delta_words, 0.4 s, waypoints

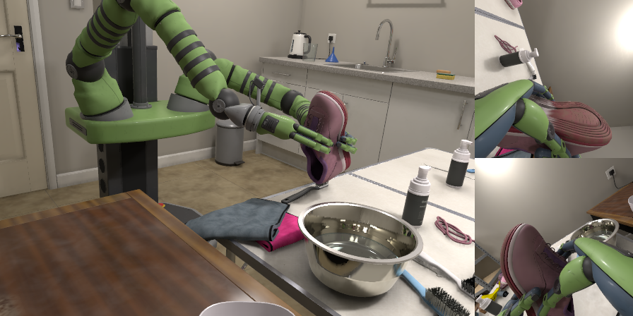R 214 257 917, 87 39 31, 34 -1 -94, 79, tips 14 -6 145, 23 89 143, 6 88 144. L 235 236 928, -52 -27 -81, -76 -28 58, 81, tips 14 6 147, 23 -91 144, 6 -88 144. Camera 1142, 2 32 95, 100 -6 0

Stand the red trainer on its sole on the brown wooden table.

R left 2 up 1 near 1 tipaway 0 close 16t502533504i498474497m500486497 L left 2 up 1 tipaway 0 open 6t501504498i500494500m500495499
